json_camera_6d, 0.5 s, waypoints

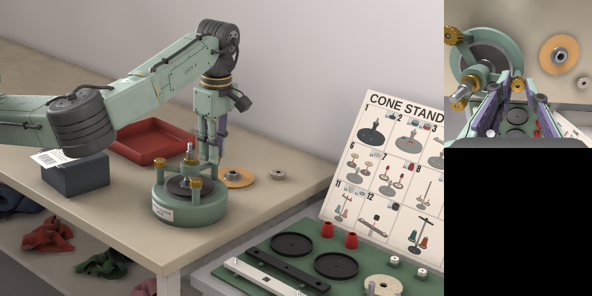R -15 7 1558, -3 91 42, 64 -31 71, 23. Base. Camera 1571, 2 -91 -42
{"arm": {"position": [-0.015, 0.007, 1.558], "rotation": [-0.772, -0.284, 0.569, 0.635, -0.308, 0.708], "gripper": 0.023}, "base": [0.000, 0.000, 0.000]}

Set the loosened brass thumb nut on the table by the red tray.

{"arm": {"position": [-0.016, 0.004, 1.556], "rotation": [-0.889, 0.173, -0.424, -0.458, -0.381, 0.803], "gripper": 0.015}, "base": [0.000, 0.000, 0.000]}
